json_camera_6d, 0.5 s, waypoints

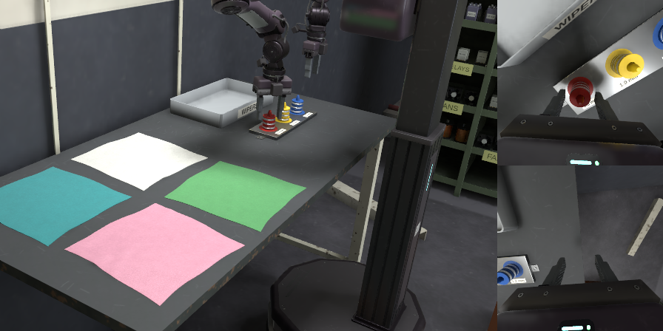R 233 -345 2123, -8 90 42, 51 -33 80, 56. L 64 -158 1793, -8 90 42, 94 -7 33, 56. Base. Camera 671, 8 -90 -43
{"right": {"position": [0.233, -0.345, 2.123], "rotation": [-0.858, -0.275, 0.433, 0.507, -0.329, 0.796], "gripper": 0.056}, "left": {"position": [0.064, -0.158, 1.793], "rotation": [-0.330, -0.425, 0.843, 0.940, -0.069, 0.334], "gripper": 0.056}, "base": [0.000, 0.000, 0.000]}

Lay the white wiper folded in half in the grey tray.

{"right": {"position": [0.177, -0.334, 2.083], "rotation": [-0.984, -0.136, 0.114, 0.160, -0.409, 0.898], "gripper": 0.056}, "left": {"position": [0.058, -0.206, 1.773], "rotation": [-0.305, -0.427, 0.852, 0.949, -0.061, 0.309], "gripper": 0.056}, "base": [0.000, 0.000, 0.000]}
